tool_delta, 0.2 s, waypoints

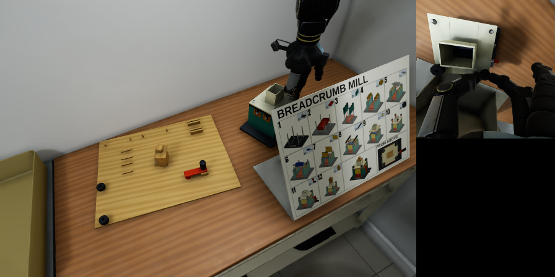R 253 501 645, 4 100 5, 64 -6 77, 12, tips 0 -21 175, 30 103 172, 0 15 176, -30 103 172. Base. Camera 653, -6 74 67, 100 8 0

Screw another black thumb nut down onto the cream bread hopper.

R500500505500500506488t500501501i500510494m500498499r500511494 B500500500
